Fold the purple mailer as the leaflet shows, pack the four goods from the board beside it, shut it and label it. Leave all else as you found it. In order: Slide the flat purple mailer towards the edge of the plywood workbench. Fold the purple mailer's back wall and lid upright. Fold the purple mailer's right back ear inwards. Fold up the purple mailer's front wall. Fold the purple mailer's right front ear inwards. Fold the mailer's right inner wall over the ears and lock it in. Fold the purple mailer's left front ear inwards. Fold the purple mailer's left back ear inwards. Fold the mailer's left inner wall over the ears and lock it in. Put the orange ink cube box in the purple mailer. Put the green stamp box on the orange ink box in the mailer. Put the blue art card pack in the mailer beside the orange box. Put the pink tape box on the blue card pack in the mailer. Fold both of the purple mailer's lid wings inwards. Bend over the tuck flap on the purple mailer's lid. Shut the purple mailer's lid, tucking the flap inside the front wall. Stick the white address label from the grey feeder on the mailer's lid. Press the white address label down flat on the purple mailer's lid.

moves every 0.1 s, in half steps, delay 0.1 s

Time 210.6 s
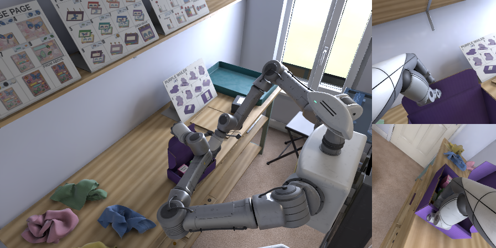C538 R534780525492599508432500427000t517540634i517559636m507547572r489544563e613672568 L493731522488581557563551441000t517459633i518446634m506453576r489456568e491721394

Rt505538480m500500497r500501498 L515506483524500526500t504464480m500500497r500499497e523562477
Rt505538480m500501498 L517510481526500528500t504464480m500500497r500499497e530570476
Rt505538480m500501498r500502499 L517514481526500528500t504464481m500500497r500499497e536576474
Rt505538480 L515518483526500528500t504465481m500500497r500499497e542576475
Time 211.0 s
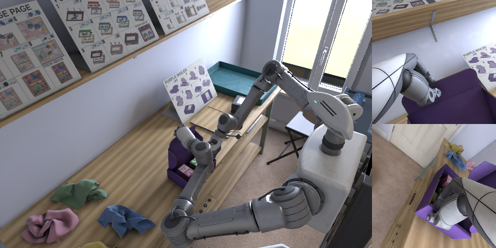C538 R534780525492599508432500427000t517541634i517559636m507548569r489545561e613672568 L496731520477570568554567450000t517458633i518445635m507453573r489455564e495730390

Rt505537480 L513524485526500528500t504465481i507534479m500500497e546576477
Rt505537480 L513528487526500528500t504465482m500499497r500499498e548572477
Rt505537480 L511532489524500528500t504466482
Rt505537480 L509536491522502525500t504467482m500499499
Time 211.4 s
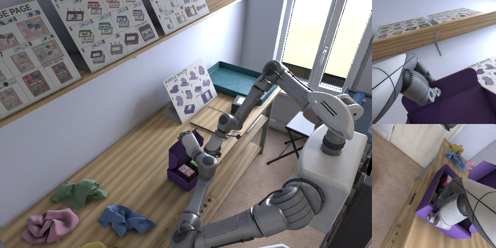C538 R534780525492599508432500427000t517541634i517559636m507548568r489547560e612672568 L499733517464548580538586465000t518456632i518444635m507452569r489454561e505747384

Rt505537480 L505538492519502519500t504468483i508536478
Rt505537480 L504542496513502515500t503470484
Rt505537480 L500542500t503472485i508538477
Rt505537480 L498540500t503472485
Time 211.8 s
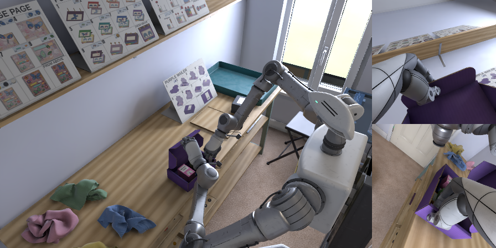C538 R534780525492599508432500427000t517541634i517559636m507548568r489547560e612672568 L500738516459533585525594476000t518454632i518442636m507452568r489454560e510753382

Rt505537480 L498528502t503470484
Rt505537480 Lt503469483
Rt505537480 Lt503468483
Rt505537480 Lt503469483
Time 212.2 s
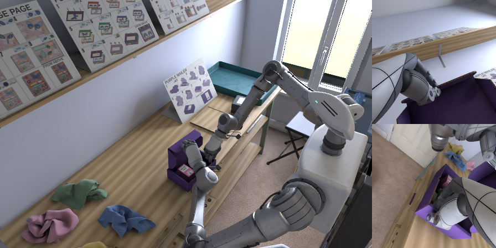C538 R534780525492599508432500427000t517541634i517559636m507548568r489547560e612672568 L500741516459532585525594477000t518456633i518442635m507452568r489454560e511754382

Rt505537480 L500514500t502476488i506530484
Rt505537480 L502516498491500491500t501491497i502511496
Rt505537480 L504518496485500485500t500501500i500499500
Rt505537480 L504520494481500483500
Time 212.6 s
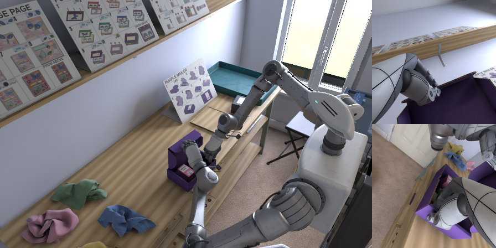C538 R534780525492599508432500427000t517541634i517559636m507548568r489547560e612672568 L500741516460535585528593475000t518456633i518439636m507452568r489454560e511754382

Rt505537480 L506518494483500483500t500501500i500503499
Rt505537480 L504516496483498483500t500501500i500505498
Rt505537480 L502516498483498485500t500502500i501506498
Rt505537480 L500518500485500485500t499506500i500503497m500501503r500501503e486484505
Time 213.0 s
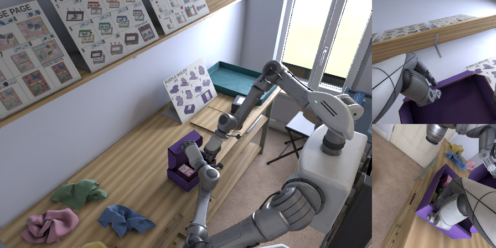C538 R534780525492599508432500427000t517541634i517559636m507548568r489547560e612672568 L501744515464548580538586465002t517460633i517430638m507452568r489454560e511754381

Rt505537480 L500520500485500485500t498511500i500502496m500502505r500501506
Rt505537480 L498520500485500485500t498516500i500500496m500501508r500501506
Rt505537480 L498516500487500487500t498511500i500501496m500500505r500501506
Rt505537480 L505498492t499504501i500504497m500500506r500501505
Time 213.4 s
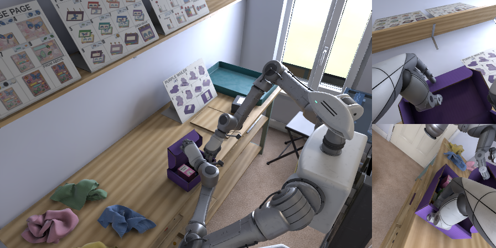C538 R534780525492599508432500427000t517541634i517559636m507548568r489547560e612672568 L501747515469558576545579458020t515473633i516421635m507453575r489455566e508751382

Rt505537480 L511474487i500507498m500500504r500501504
Rt505537480 L511452489492498494500m500500503e473466508
Rt505537480 L508440495487498487500t500499500i500505500e459444521
Rt505537480 L508428499477496484500i500504501e447422539
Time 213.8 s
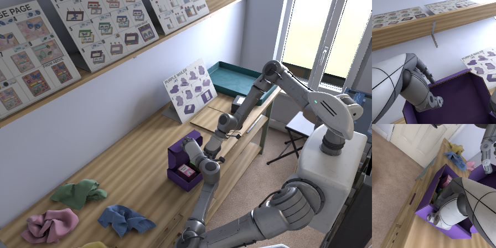C538 R534780525492599508432500427000t517541634i517559636m507548568r489547560e613672568 L503741513472562573549575455019t514475634i516425633m507453579r489456571e505748382

Rt505537480 L506424504469492484500i500501502e444404561
Rt505537480 L499430520455488483500i500498502
Rt505537480 L488442533443484482500
Rt505537480 L483448543435482482500
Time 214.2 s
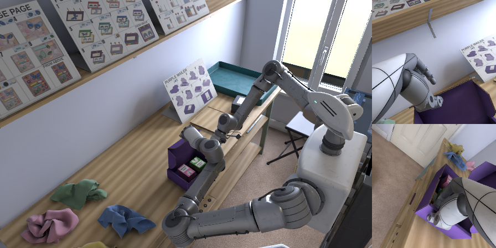C538 R534780525492599508432500427000t517541634i517559636m507548568r489547560e613672568 L502728516477584549562551440019t514474634i517425635m507453580r489456571e493723399

Rt505537480 L481456545435482480500
Rt505537480 L477486541443488476500
Rt505537480 L474514534455494475500e512444569
R500500498t505537480 L481522519475498482500e508474535
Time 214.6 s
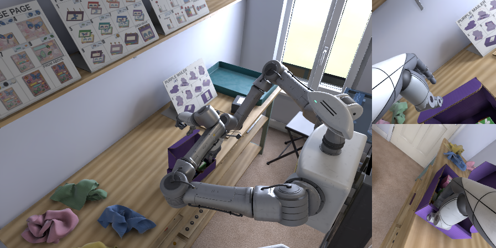C538 R534780525492599508432500427000t517541634i517560636m507548568r489547560e612672568 L499725522488598513572518433019t514474634i517424635m507453580r489456571e492707416

Rt505537480 L492508505
Rt505537480
Rt505537480
Rt505537480 L500504500500500500500
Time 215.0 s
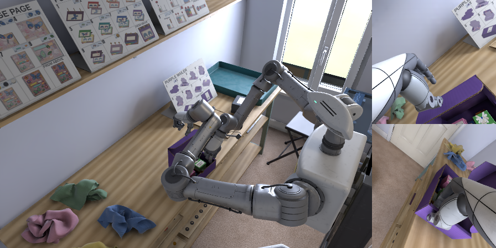C538 R534780525492599508432500427000t517541634i517559636m507548568r489547560e613672568 L497727524493600506573510432019t514474634i517424635m507453580r489456571e493703421

Rt505537480 L496520506498500496500
Rt505537480 L491538511494500494500
Rt505537480 L496548506
Rt505537480 L504546498
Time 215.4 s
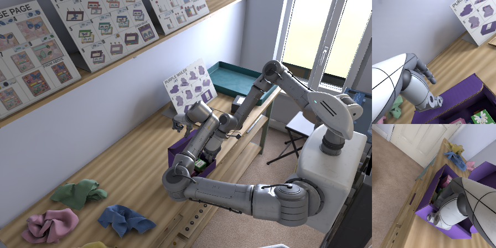C538 R534780525492599508432500427000t517541634i517559636m507548568r489547560e613672568 L496732526496600503573506432019t514474634i517424635m507453580r489456571e494705422

Rt505537480 L509546491
Rt505537480 L509548491
Rt505537480 L504552494
Rt505537480 L502550496
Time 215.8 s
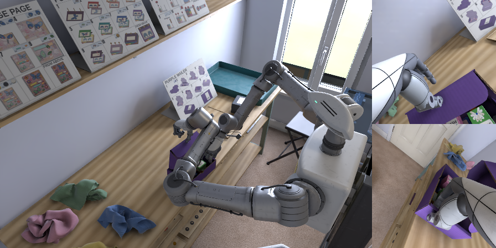C538 R534780525492599508432500427000t517541634i517559636m507548568r489547560e613672568 L497740525496600504573505432019t514474634i517424635m507453580r489456571e495710421

Rt505537480 L500534498
Rt505537480
Rt505537480
Rt505537480
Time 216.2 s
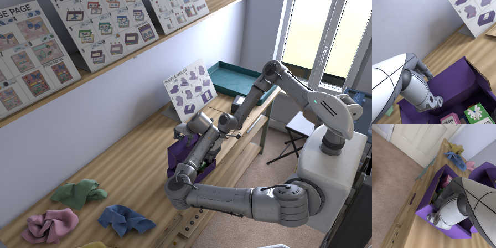C538 R534780525492599508432500427000t517541634i517559636m507548568r489547560e613672568 L498746525496600503573505432020t514475634i517424635m507453580r489456571e496714420

Rt505537480 Li500502500
Rt505537480 L498502498i500505500
Rt505537480 L496502498
Rt505537480 L494502500i500505500
Rt505537480 L494500502i500505500
Rt505537480 L494500502i500505500
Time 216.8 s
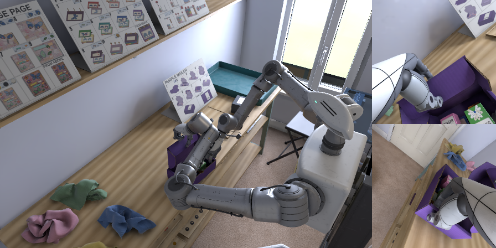C538 R534780525492599508432500427000t517541634i517559636m507548568r489547560e613672568 L497746525496600503573505432017t514475634i517430636m507453580r489456571e496714420

Rt505537480 L494500502t500499500i500501500
Rt505537480 L494500500t501491499i501506498m500500499r500500499
Rt505537480 L494500500t501489498i501507498m500500498r500500498
Rt505537480 L494500500t501490498
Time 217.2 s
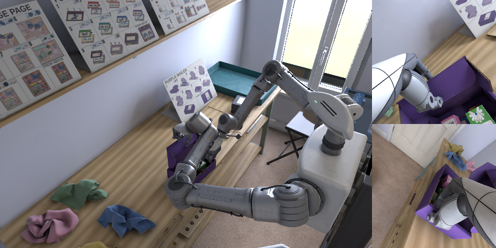C538 R534780525492599508432500427000t517541634i517559636m507548568r489547560e613672568 L496746526496600503573505432016t514475634i517432636m507453580r489456571e496714420

Rt505537480 L494498500t501491498i501507498m500500498r500500498e498492502
Rt505537480 L496498500t501491498i501508498m500500498
Rt505537480 L496498500t501490498i501509497r500500498
Rt505537480 Lt501489498i501509497m500500498
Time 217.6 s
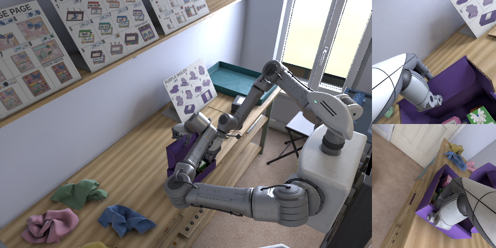C538 R534780525492599508432500427000t517541634i517559636m507548568r489547560e613672568 L495746526496600504573506432011t515471634i518435635m507453577r489456568e495713420

Rt505537480 Lt501488497i501510497
Rt505537480 L500496498t500487497i501510497r500499499
Rt505537480 Lt500487497i501511497m500500499
Rt505537480 Lt501487497i502512496
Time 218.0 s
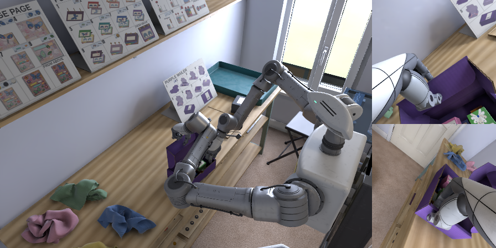C538 R534780525492599508432500427000t517541634i517559636m507548568r489547560e613672568 L495747526496600504573506432006t516468633i518438634m507453575r489456567e495713420

Rt505537480 Lt500486496i502513495m500500499r500500499
Rt505537480i508462478 Lt500485496i502514495
Rt505537480 Lt500485495i502514495m500500499
Rt505537480 L500498498t500484495i502514495r500500499
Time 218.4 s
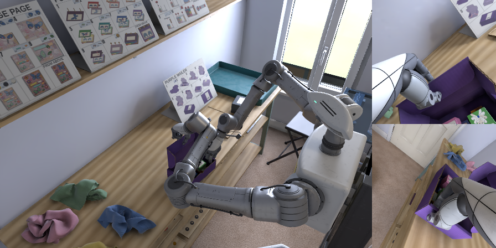C538 R534780525492599508432500427000t517541634i517560636m507548568r489547560e613672568 L495746526496600504573506432000t516463633i518443633m507453574r489455566e495713420

Rt505537480 Lt500484494i502513495m500500499
R502500498t502520492i504479491 Lt500492497i501507497
R504500496t500499500i500499500 Lt500501500i500500499m500500501r500500501
R506498496500502500500i500501500 Li500499500m500500501
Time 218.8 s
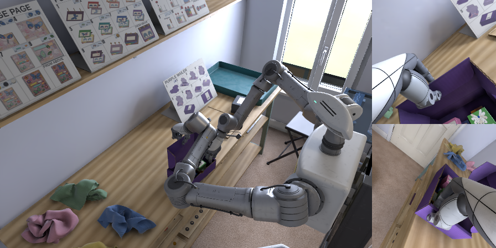C538 R534780525492599508432500427000t517540634i517560636m507548568r489547560e613672568 L494747526496600504573506432000t516463633i518444633m507453573r489455565e495713420

Li500499500
R504496498t500500499i500500499 L502496496498500498500t500499499i500500499
Rt500499500 L504496494496500496500t500499499i500501499
R500480498t499495500i500503499m500500501 L506496492496500496500t500503499i500497499
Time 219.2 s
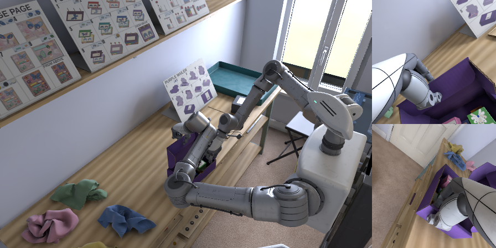C538 R535780525492599508431500427001t517539633i517563636m507548568r489547560e613672568 L495746526497600503573504432004t516467633i518439634m507453574r489455566e495713421

R500456498t499493500i500507499m500500502r500498505 L506494492496500496500t499506500i499490500m500500502r500501503
R516438507498506500500t499492500i499511499m500499508 L506492492494500494500t499508501i499488501m500501504r500501504
R545436525492514501500i499507500m500499505r500499506 L506494492494500494500t499507501i499489501r500501504
R571442545486524505500i499502501m500499507r500499506 L506496494494502496500t499505501i499496501m500500502
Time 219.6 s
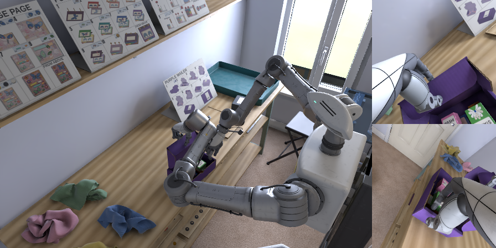C538 R537771526492599507429499429012t515531634i517572635m507547573r489545565e616665568 L496745525501600499573499432017t515474633i517428635m507454577r489456569e495712421

R592450560481532509500m500500506 L508496495494500496500i500500501m500499502
R602460571479536511500t500500501i500498500r500499503 L508494495494500494500t500501501r500500501
R605470579481536515500 L508494495494500494500m500500502
R595478578485530517500 L511498491496500496500t500499501
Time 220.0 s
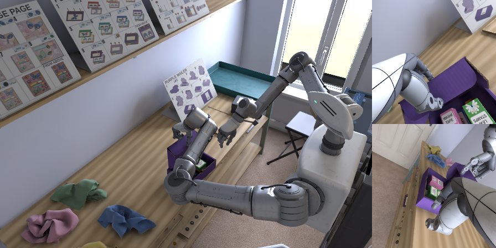C538 R557761541484599495415484451014t515530634i516572636m507547580r489544571e656667574 L498744524505600495572493431022t514478635i517425636m507453579r489457571e495710422

R579488573489524517500r500500501 L515506483496500496500t500493499i500507499
R564494568493518518500 L520512475496500496500t501490498i501509498m500500498r500500498
R558500568495516520500 L520514475t501490498i501510498m500500497r500500497
R556502568497516520500 L522514475t501492498m500500496r500500497
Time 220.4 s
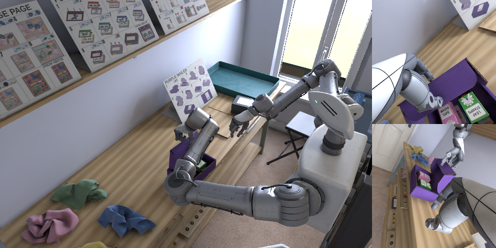C538 R570759554472596493412472463013t515530635i516572635m507547580r489544571e677674571 L501746521507599493572490432016t515474634i517429635m507453579r489457570e495711421

R556502566499516520500 L521516477t500493499i500505499m500500496r500500497
R556502568499516522500 L524518475502500502500t500495499r500500497
R565504580498518526500 L526524474507500508500t499497500i500502500m500500497r500499497
R572506593498520528500e542498477 L528530470513500513500t499498500i500500501m500499498
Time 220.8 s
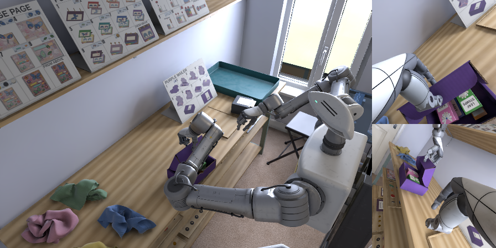C538 R580759568458591494413458473013t515530635i516572635m507547580r489544571e694679564 L505748517506600494573492432013t515472634i517432634m507453574r489457566e495714418

R580506601498522530500 L528534470519500519500t499499500m500499499r500499500
R582504603496524532500 L526534472522500525500t499499500i500499500m499500501r500500501e504542464
R585506608496524534500 L526536474524500528500t499499500m499500503r500500502e508544466
R585508608496524534500 L526538474526500528500t499499500r500500502e512550465
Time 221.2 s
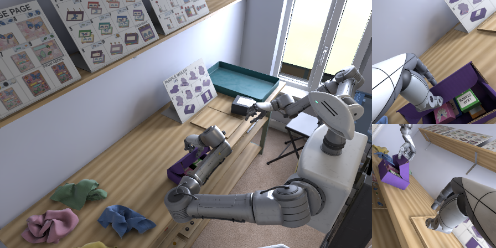C538 R596759589439579499421439487013t515530635i516572635m507547580r489544571e701678560 L510754512490599508572513432017t514474634i517430635m507453574r489456566e495722411

R583508606496524532500 L524540475526502528500t499499500m500500503r500500502
R583508606496524532500 L519540477528502530500r500501502
R583508606498526534500 L517542479528500530500t500499499m500500502
R583508606498526534500 L517544481526500528500t500498499i500501500r500500501e522550473
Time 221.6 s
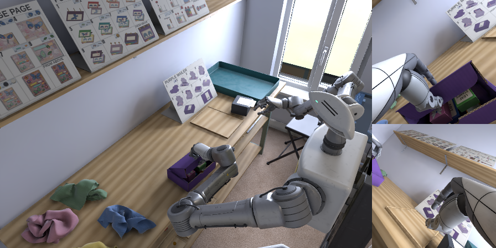C538 R612760611423564507436423501013t515530635i516572635m507547580r489544571e703685560 L514761509471592527567539437018t514475635i517428635m507453577r489456568e498732404

R581508605496526534500 L517540481522500525500t500498500r500500501e519542477
R578510603496524532500 L517532481519500521500t500496500i500503500m500500501e517534481
R560524598496522530500 L515524483511500511500t500493499i501507499m500500499r500500499
R534538588498520526500 L511516487502500500500t500495499i501507498m500500497r500499497
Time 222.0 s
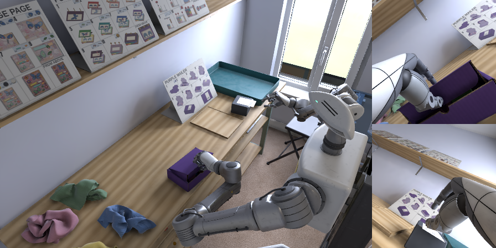C538 R628761633413545519456411512013t515530635i516572635m507547580r489544571e702703560 L517767506457581540559558444019t514475634i516425636m507453578r489456569e502741399

R492556562499514516500 L503506492491500487500t499498499i500506498
R462560534499508508500 L498502496479500479500t499499500i500504499
R465542512 L498500498474500472500t499499500r500500501e487476515
R484516501 L498502498472500472500t499495499i501507499r500500501
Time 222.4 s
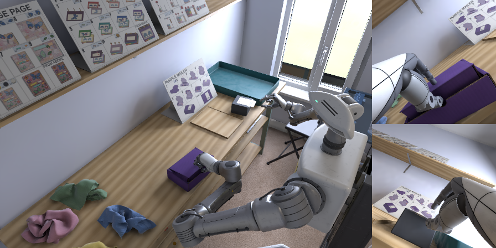C538 R625771645410537524466407516013t515530635i516572635m507547580r489544571e687727560 L518769505465588532564547440018t514474634i516428635m507453575r489455566e502741398

R500500498 L500502496474500472500t499495499i500506499m500500499r500500499
L500506498474500472500i500504499
L498506500472500470500e488472523
L496506502472500470500t500499500i500502500m500500501r500500501
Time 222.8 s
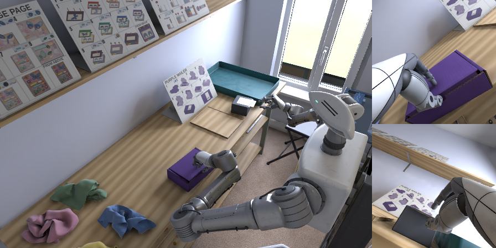C538 R625772645410537525467407516013t515530635i516572635m507547580r489544571e683731560 L518771504487598512572518433014t515472634i516430635m507453574r489456566e500736403

L496504502472500472500i500498500m500500502
L498502502476500474500t500501501i500496501r500501505
L498498500485500483500i500496500m500500502
L500500498495500492500i500496501m500500502
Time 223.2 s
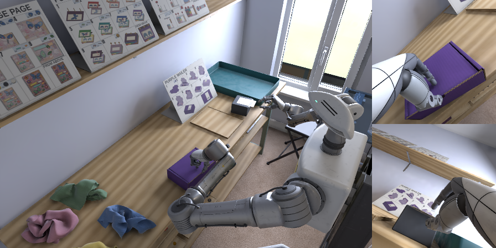C538 R624772645410537525467407516013t515530635i516572635m507547580r489544571e683731560 L518772504503600497573496432015t515472634i517429635m507453576r489456569e499732406

Lm500500502r500500501
Li499496501m500500502
Lm500500502
Lm500500502
R498496496 Lm500499502
R498494494
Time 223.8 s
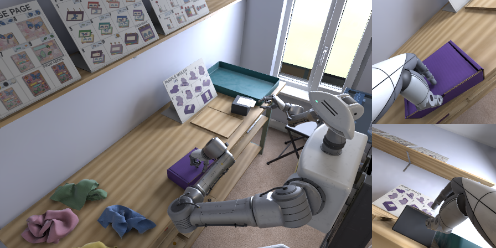C538 R625772645410537525467407516013t515530635i516572635m507547580r489544571e683731560 L518772504505600496573493432015t515472635i516427635m507454579r489456571e498731407

hold
Li499495501
hold
hold
R486498501 L494480500500504496500
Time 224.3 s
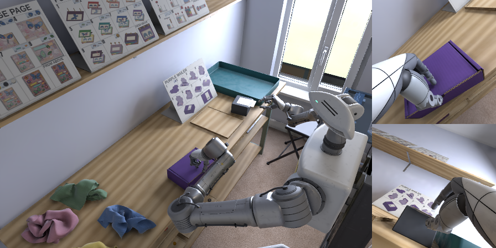C538 R624772645410537525467407516013t515530635i516572635m507547580r489544571e684730560 L518772504505600496573493431016t515472635i516427635m507453580r489456571e498731407

R474498504 L484458503499512490500
R466500504 L461454510499528478500i501500500e471452480
R468500504 L443464514502544466500i501503499e468446468
R468498504 L433468518503552460500
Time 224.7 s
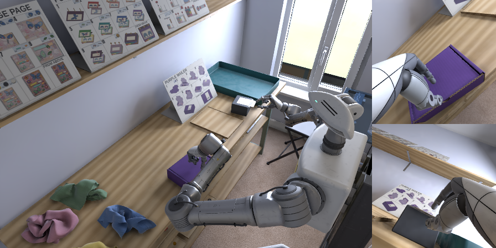C538 R620772646410537525467407516013t515530635i516572635m507547580r489544571e681732560 L515766505512599494565487425018t515472635i516423636m507453580r489456571e495726405

R470496504 L431468520505552458500
R480498501 L432470522505552458500
R494498500500502500500 L437474520505548460500
L459480513504532472500
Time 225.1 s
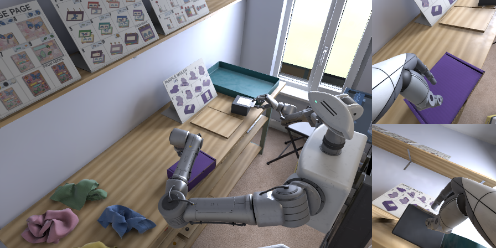C538 R614773648410537525466407516013t515530635i516572635m507547580r489544571e676734561 L503761509536592485528475407017t515472635i517426635m507453580r489456571e491716404

hold
L498496496
hold
hold
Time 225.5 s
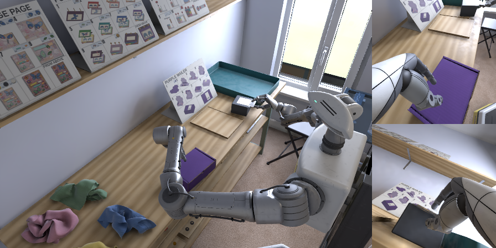C538 R614773648411537525467407517013t515530635i516572635m507547580r489544571e676733561 L498758511545587481511474404017t515472635i517426635m507453580r489456571e491713408

hold
Rt501505500i500496500
Rt501506500i500495500
Rt501506500i500495500
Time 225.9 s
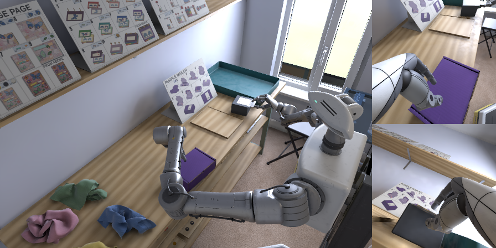C538 R614773648411537525467407517012t515531635i516571636m507547580r489544571e676733561 L498758511545587481512474404017t515472635i517426635m507453580r489456571e491713408

Rt501505500i501494500
Rt501505500i501495500
Rt501505500i501494500
Rt501505500i501495500
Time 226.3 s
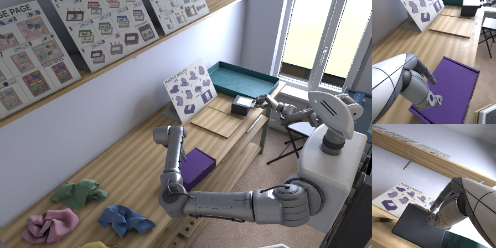C538 R614773648411537525467407517001t516538635i517564636m507547580r489544571e676733561 L498758511545588481512474404017t515472635i517426635m507453580r489456571e491713408

Rt501505500i501494500
Ri500498500
Rt501509497i502489496m500500499r500500499
R500490496t502523489i504475488m500500497r500500497
